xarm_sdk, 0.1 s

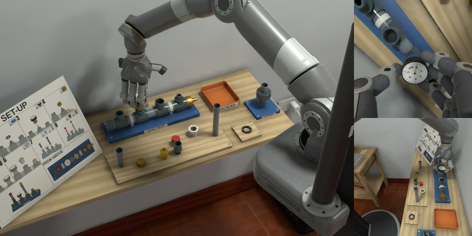R 736 111 117, 0 0 -100, -51 86 0, 44, tips 0 -31 175, 30 22 176, 0 36 178, -30 21 175. Base. Camera -485 940 1395, 56 -46 -68, -64 -77 -1
arm.set_servo_cartesian([736.1, 111.0, 117.1, 180.0, 0.1, -149.0])
arm.set_gripper_position(245)
arm.move_thumb(0.0, -31.2, 175.3)
arm.move_index(30.3, 21.9, 175.8)
arm.move_middle(0.0, 35.9, 178.4)
arm.move_ring(-30.3, 21.3, 175.3)
base.move(0.0, 0.0, 0.0)

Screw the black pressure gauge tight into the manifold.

arm.set_servo_cartesian([734.9, 113.4, 117.0, 180.2, 0.2, -169.2])
arm.set_gripper_position(163)
arm.move_thumb(0.0, -20.7, 172.8)
arm.move_index(30.3, 25.0, 176.8)
arm.move_middle(0.0, 24.0, 176.4)
arm.move_ring(-30.3, 24.5, 176.4)
